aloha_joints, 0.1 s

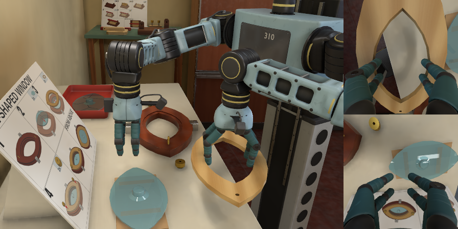R joints 80 -5 -71 51 69 -99 -13, 546 36 111, 0 0 -100, 42 91 0, 28, tips 18 -22 131, 19 23 131, -19 22 131, -19 -22 131. L joints 73 60 -74 133 -95 97 41, 351 182 108, 0 1 -100, 86 -51 0, 80, tips 19 49 131, 19 -47 132, -19 -47 132, -19 49 132. Torso joints 665. Base. Camera 785 673 493, -45 -80 -40, -88 48 3
[1.282, 1.046, -1.287, 2.325, -1.662, 1.695, 0.718, 0.72, 0.019, 0.049, 0.131, 0.019, -0.047, 0.132, -0.019, -0.047, 0.132, -0.019, 0.049, 0.132, 1.396, -0.085, -1.232, 0.888, 1.205, -1.726, -0.221, 0.25, 0.018, -0.022, 0.131, 0.019, 0.023, 0.131, -0.019, 0.022, 0.131, -0.019, -0.022, 0.131, 0.665, 0.000, 0.000, 0.000]

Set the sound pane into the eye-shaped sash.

[1.282, 1.046, -1.286, 2.324, -1.660, 1.696, 0.717, 1.00, 0.021, 0.083, 0.118, 0.019, -0.093, 0.111, -0.019, -0.092, 0.112, -0.019, 0.093, 0.111, 1.397, -0.086, -1.233, 0.886, 1.204, -1.726, -0.222, 0.25, 0.019, -0.022, 0.131, 0.019, 0.023, 0.132, -0.019, 0.023, 0.131, -0.019, -0.023, 0.132, 0.665, 0.003, 0.004, 0.018]
